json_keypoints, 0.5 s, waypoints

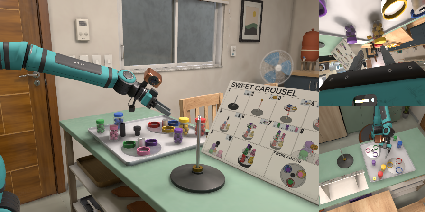R 739 -18 122, 76 -30 -57, 36 93 0, 50. Camera 328 -1010 400, 34 91 -23, 94 -35 0
{"arm": {"points": [647.7, 18.5, 190.9, 726.5, -50.1, 122.2, 751.9, 15.1, 121.9]}}

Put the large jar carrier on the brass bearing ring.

{"arm": {"points": [681.9, 132.3, 159.6, 773.5, 76.8, 95.1, 788.1, 145.2, 94.9]}}
